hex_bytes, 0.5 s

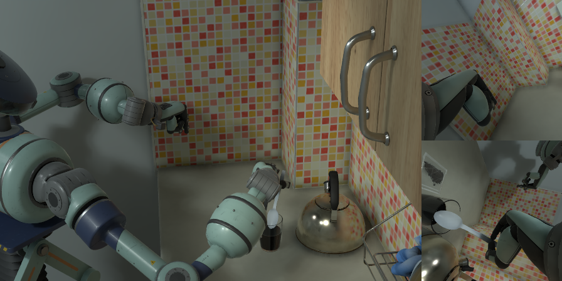R 160 883 1554, 70 41 58, -64 0 77, 1, tips 17 34 107, 19 55 108, 6 44 67, -10 41 59. L -107 829 1778, 30 88 36, -56 47 -69, 0, tips 21 -44 80, 17 -48 125, 6 -43 75, -10 -40 66. Camera 1065, -2 44 90, 100 4 0

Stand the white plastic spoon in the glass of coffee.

A1B7EE861800800800FFF800800800800800800800800800800800800800800800800800800FFF800800800800800800800800800800800800
